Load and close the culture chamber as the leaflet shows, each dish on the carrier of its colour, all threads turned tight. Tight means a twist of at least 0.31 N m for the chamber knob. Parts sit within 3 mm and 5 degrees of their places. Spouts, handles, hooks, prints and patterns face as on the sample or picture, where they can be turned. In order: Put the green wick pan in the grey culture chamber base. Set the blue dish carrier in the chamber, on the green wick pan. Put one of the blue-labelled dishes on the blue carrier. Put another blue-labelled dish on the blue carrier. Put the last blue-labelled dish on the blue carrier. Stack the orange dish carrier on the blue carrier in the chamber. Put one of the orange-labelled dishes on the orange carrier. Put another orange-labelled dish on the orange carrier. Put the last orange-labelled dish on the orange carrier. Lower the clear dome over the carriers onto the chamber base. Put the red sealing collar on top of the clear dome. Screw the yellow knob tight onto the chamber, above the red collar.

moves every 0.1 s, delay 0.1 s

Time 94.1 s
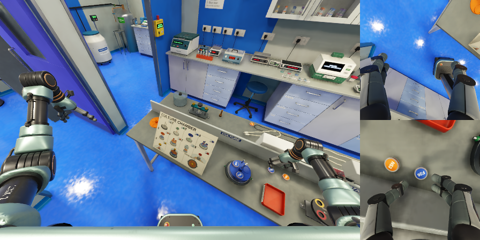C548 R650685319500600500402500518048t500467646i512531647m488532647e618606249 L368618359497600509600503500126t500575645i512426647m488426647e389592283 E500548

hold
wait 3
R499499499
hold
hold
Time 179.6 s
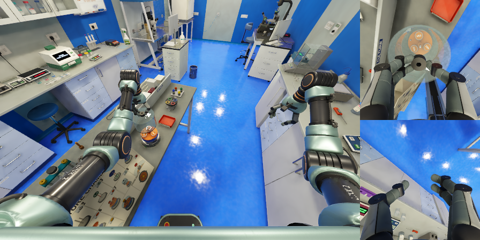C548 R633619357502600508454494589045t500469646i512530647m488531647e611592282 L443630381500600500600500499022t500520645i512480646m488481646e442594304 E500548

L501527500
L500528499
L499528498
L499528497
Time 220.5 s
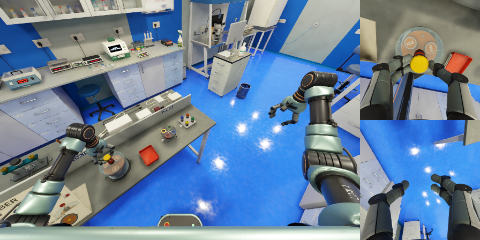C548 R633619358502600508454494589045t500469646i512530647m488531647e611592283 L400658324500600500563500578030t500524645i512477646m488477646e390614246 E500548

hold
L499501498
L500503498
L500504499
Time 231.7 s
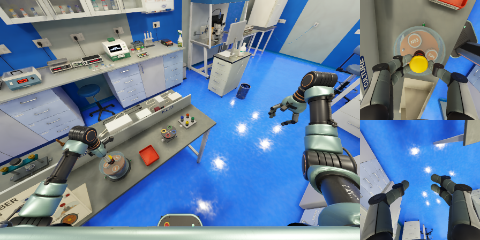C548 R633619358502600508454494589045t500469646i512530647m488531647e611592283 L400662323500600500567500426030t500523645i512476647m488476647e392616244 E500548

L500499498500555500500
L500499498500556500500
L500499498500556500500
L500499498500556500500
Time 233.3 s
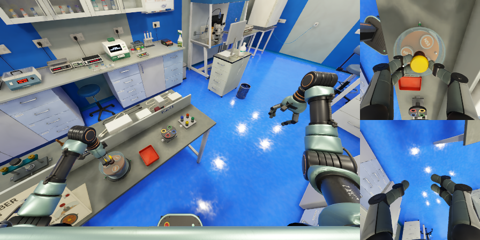C548 R633619357502600508454494589045t500469646i512530647m488531647e611592282 L399662323500600500447500585030t500524645i512477647m488477647e391615245 E500548

L500499499500531500500
L500499499500512500500
hold
hold
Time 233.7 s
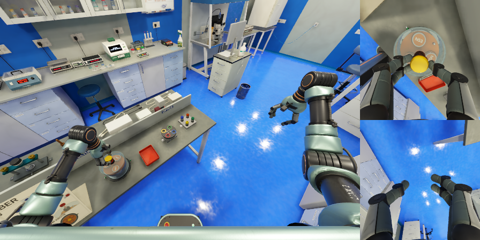C548 R633619358502600508454494589045t500469646i512530647m488531647e611592283 L400662324500600500494500600030t500524645i512477647m488477647e392616245 E500548

Lt500493498i500506498m500506498
L500499499501499500500t500498499i500502499m500502499
Lt500501500i500499500m500499500
L501499500500496500500t500502500i500498500m500498500
L500499500500476500500t500503500i500497500m500497500
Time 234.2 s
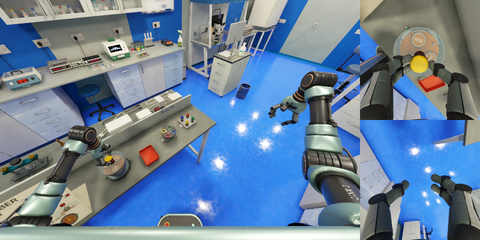C548 R633619358502600508454494589045t500469646i512530647m488531647e611592283 L400662324500600500493500600032t500525645i512476647m488476647e391616245 E500548

L500499499500456500500t500504500i500496500m500496500
L499499498500447500500t500506501i500493500m500493500
L499499498500445500500i500494500m500495500
L499500498500444500500i500496500
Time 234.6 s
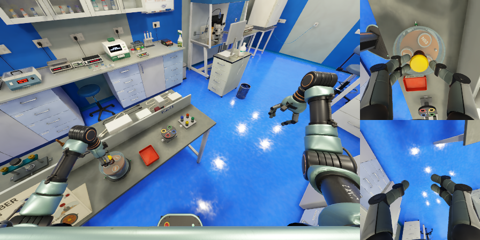C548 R633619358502600508454494589045t500469646i512530647m488531647e611592283 L400662324500600500443500582040t500529645i512472647m488472647e392616245 E500548

L499500497500445500500t500502500i500499500
L499499497500445500500
L499499498500446500500
L500499498500444500500
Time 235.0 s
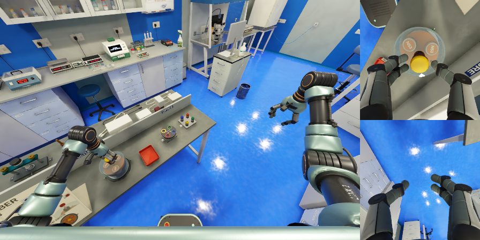C548 R633619358502600508454494589045t500469646i512530647m488531647e611592283 L399662323500600500401500513047t500532646i512468647m488469647e391615245 E500548

L500499498501445500500
L500499498501446500500
L501499498500445500500
L501499498500444500500
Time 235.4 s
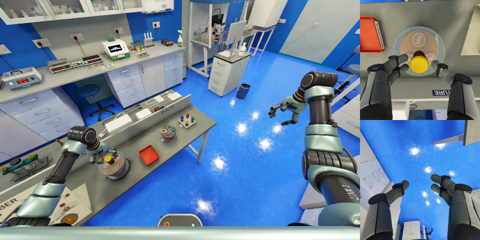C548 R633619358502600508454494589045t500469646i512530647m488531647e611592283 L399662323500600500424500435047t500533646i512468647m488469647e391615244 E500548

L501499498500445500500
L501499498500445500500
L501499499500445500500
L500499499501446500500
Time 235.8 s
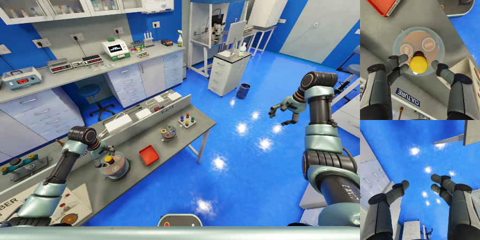C548 R633619358502600508454494589045t500469646i512530647m488531647e611592283 L400662322500600500497500400047t500533646i512468647m488469647e391616244 E500548

L500499499501445500500
L501499499500445500500
L501500500500444500500
L500500500500445500500
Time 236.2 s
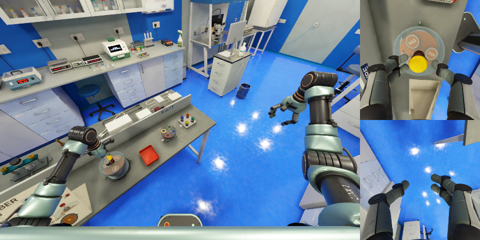C548 R633619358502600508454494589045t500469646i512530647m488531647e611592283 L400662323500600500572500430047t500533646i512468647m488469647e391616244 E500548

L500499500500445500500
L500499500500445500500
L500499500501445500500
L499499500501444500500
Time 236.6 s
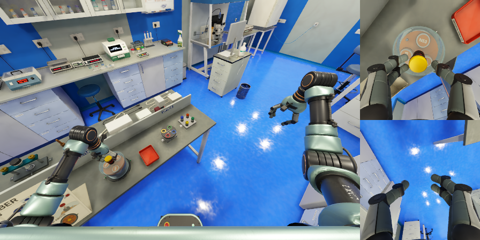C548 R633619358502600508454494589045t500469646i512530647m488531647e611592283 L401662323500600500600500505047t500533646i512468647m488469647e392616245 E500548

L499499499500445500500
L499499500500444500500
L499499500500449500500t500496500i500505500m500505500
L499499499500469500500t500488500i500512500m500512500
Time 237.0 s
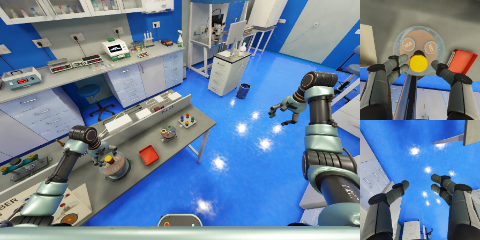C548 R633619358502600508454494589045t500469646i512530647m488531647e611592283 L400662324500600500562500578047t500533646i512468647m488469647e392616245 E500548

L499499498500489500500t500488500i500512500m500512500
Lt500497500i500502500m500501500
L500499499500499500500t500500499i500502499m500501499
L500500500t500495497i500504498m500504498
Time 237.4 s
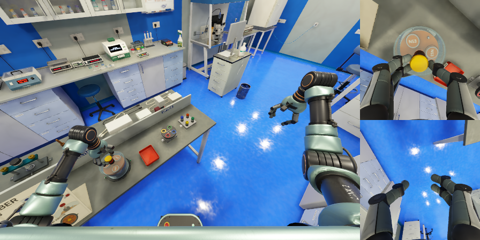C548 R633619358502600508454494589045t500469646i512530647m488531647e611592283 L400662324500600500538500593032t500524646i512475648m488476647e392616245 E500548

Lt500491496i500507497m500507497
hold
Lt500491498i500510498m500509498
L500498499501504500500
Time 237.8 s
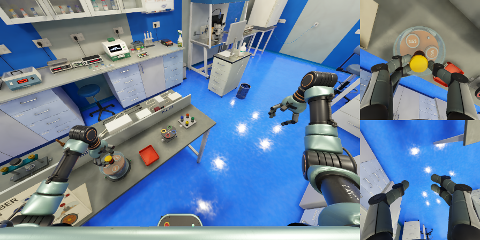C548 R633619358502600508454494589045t500469646i512530647m488531647e611592283 L400662324500600500537500593030t500523644i512475646m488476646e392616245 E500548

L501498499501523500500
L501499499500544500500
L501499498500554500500
L501499498500556500500
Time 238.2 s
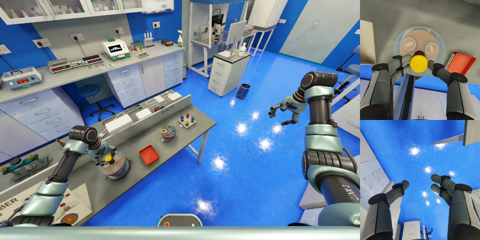C548 R633619358502600508454494589045t500469646i512530647m488531647e611592283 L400662324500600500573500568030t500523645i512475647m488477646e392616245 E500548

L501499498500556500500
L501499498500556500500
L501499498500556500500
L501499498500556500500
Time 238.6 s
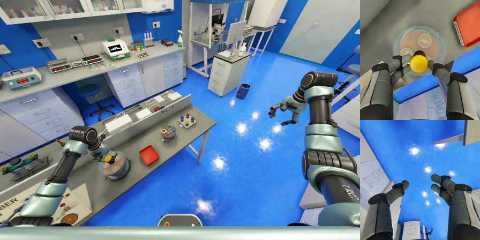C548 R633619358502600508454494589045t500469646i512530647m488531647e611592283 L400662323499600500600501492030t500523645i512475647m488477647e392616245 E500548

L501499498500556499500
L501499498500556499500
L500499498500555500500
L500499498500555500500
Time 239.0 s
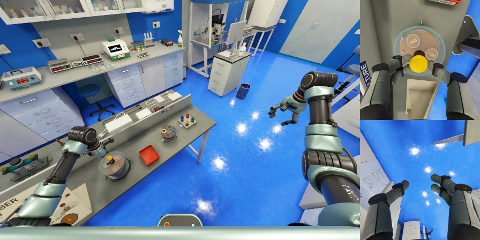C548 R633619358502600508454494589045t500469646i512530647m488531647e611592283 L400662323500600500560500420030t500523645i512475647m488476647e391616244 E500548

L500499498500555500500
L500499498500556500500
L500499498500556500500
L500499498499556500500
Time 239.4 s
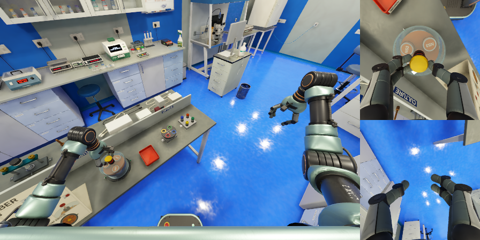C548 R633619357502600508454494589045t500469646i512530647m488531647e611592282 L400662322500600500482500402030t500523645i512476647m488477647e391615244 E500548

L500499498499556500500
L500499499500555500500
L500499499500556500500
L500499499500555500500
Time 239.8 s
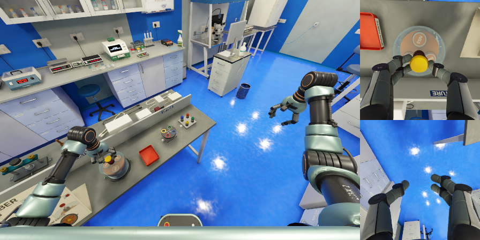C548 R633619357502600508454494589045t500469646i512530647m488531647e611592282 L399662323500600500415500448030t500523645i512476647m488477647e391615244 E500548

L500499499500555500500
L500499499500555500500
L500499499500555500500
L500499499500557500500
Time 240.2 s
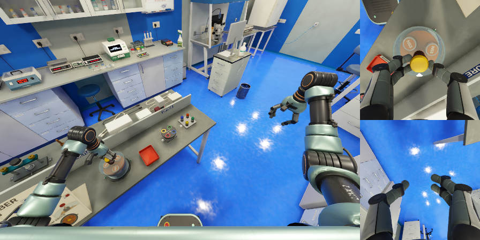C548 R633619357502600508454494589045t500469646i512530647m488531647e611592282 L399662323500600500404500528030t500523645i512476647m488477647e391615244 E500548

L500499500500555500500
L501499500500555500500
L501499499500555500500
L501499499500551500500
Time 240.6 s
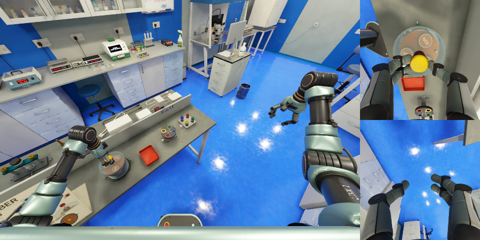C548 R633619358502600508454494589045t500469646i512530647m488531647e611592283 L400662324500600500456500590030t500523645i512476647m488477647e392616245 E500548

L500499499500532500500
L500499499
hold
hold
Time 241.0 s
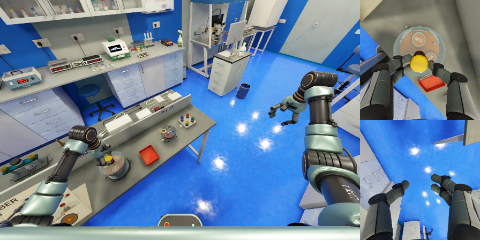C548 R633619358502600508454494589045t500469646i512530647m488531647e611592283 L400662324500600500493500600030t500523645i512476647m488477647e392616245 E500548

Lt500495499i500504499m500504499
Lt500499500i500501500m500501500
Lt500502500i500498500m500498500
L500500499500496500500t500503500i500497500m500497500
L499500499500477500500t500504500i500496500m500496500
L499499499500456500500t500507500i500494500m500493500
L499499498500447500500
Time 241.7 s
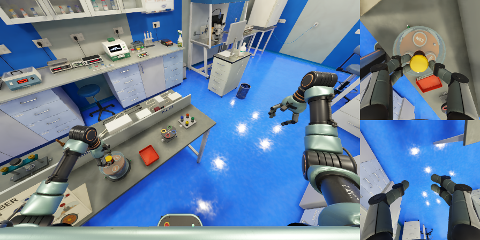C548 R633619358502600508454494589045t500469646i512530647m488531647e611592283 L400662324500600500478500598036t500527646i512473647m488474647e392616245 E500548

L499499498500445500500
L499499498500446500500
L499499498500445500500
L499500497500444500500
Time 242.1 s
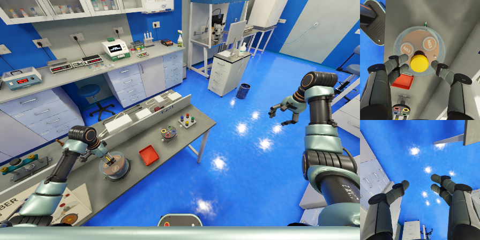C548 R633619358502600508454494589045t500469646i512530647m488531647e611592283 L399662324500600500415500552047t500532646i512468647m488468647e391616245 E500548

L500500497500445500500
L500499498500444500500
L500498498500445500500
L500499498500445500500
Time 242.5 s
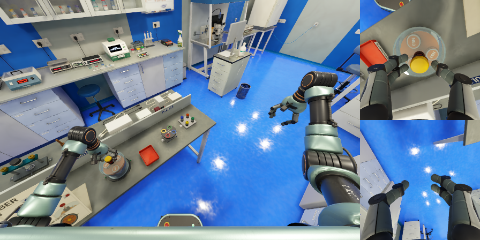C548 R633619358502600508454494589045t500469646i512530647m488531647e611592283 L399662323500600500404500471047t500532646i512468647m488468647e391615244 E500548

L501499498500445500500
L501499498500445500500
L501499498500444500500
L501499499500445500500
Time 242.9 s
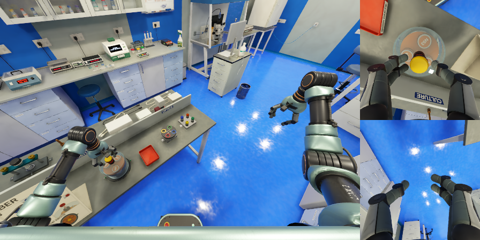C548 R633619358502600508454494589045t500469646i512530647m488531647e611592283 L400662323500600500456500410047t500532646i512468647m488468647e391615244 E500548

L501499499500446500500
L501499499500444500500
L501500499500445500500
L500500500500446501500
